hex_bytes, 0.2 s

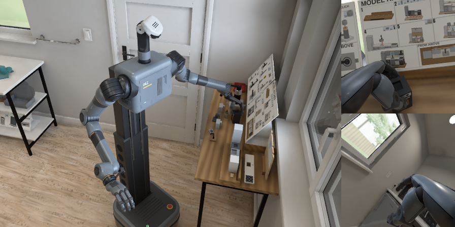R -177 1166 823, 42 70 -58, 41 -71 -57, 63, tips 17 7 124, 27 86 125, 6 86 125, -16 86 121. L 510 1314 1735, 4 89 -46, -100 2 -5, 47, tips 17 -13 124, 26 -76 125, 6 -76 124, -15 -76 121. Base. Camera 2240, 1 61 80, 100 -2 0

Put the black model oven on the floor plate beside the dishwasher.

8008008008008008005818008008008008008008008008008008008008BD83C6ED800800800AB7800800800800800800800800800800800800800800800
